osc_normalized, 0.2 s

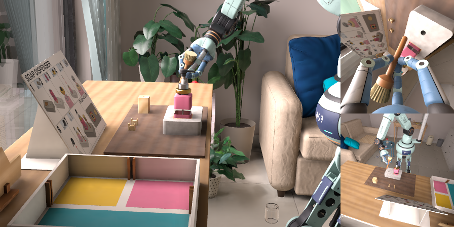R 461 -270 185, 64 41 -65, -73 57 -37, 8, tips 0 -18 146, 8 6 144, -6 5 145. Base. Camera 874 1455 537, -19 -94 -27, -98 20 1

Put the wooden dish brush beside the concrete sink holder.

[-0.003, 0.002, -0.167, 0.302, 0.150, -0.299, 1.00, 0.000, 0.006, -0.006, 0.006, 0.006, 0.000, 0.000, 0.000, 0.000, 0.000, 0.000, 0.000]
